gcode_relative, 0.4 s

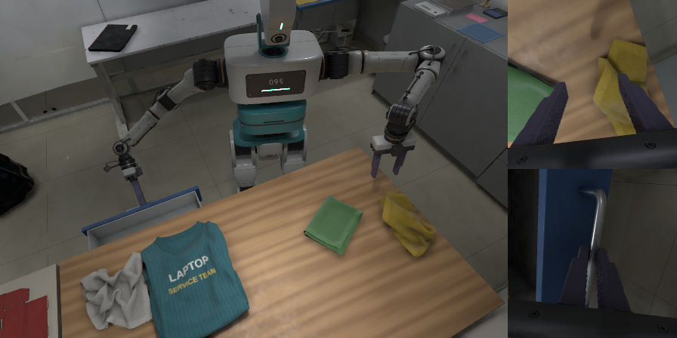R 250 -598 724, 69 23 -68, -64 -22 -73, 12. L 384 375 973, 11 9 -99, 2 100 9, 68. Base. Camera 995 -142 1835, -62 4 -78, 10 99 -3

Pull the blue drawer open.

T1 G91 G1 X-45.4 Y-13.8 Z0.1 A0.0 B0.0 C0.0 S0.1
